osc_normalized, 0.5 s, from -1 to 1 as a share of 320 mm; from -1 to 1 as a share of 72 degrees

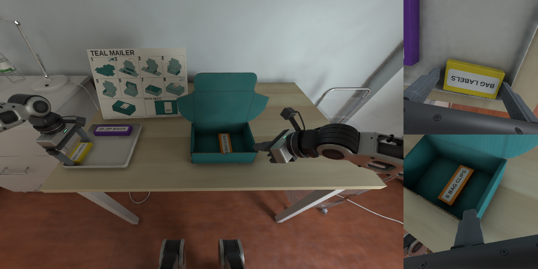R 411 -191 826, 50 43 -75, 65 -76 0, 0. L 444 476 765, 0 0 -100, -100 1 0, 100. Base. Head 0 48. Camera 118 0 1215, 67 0 -74, 0 -100 0

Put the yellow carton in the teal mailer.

[0.000, 0.000, 0.000, 0.000, 0.000, 0.000, 1.00, 0.001, 0.001, -0.015, 0.000, 0.000, 0.000, -0.54, 0.000, 0.000, 0.000, 0.000, 0.000]
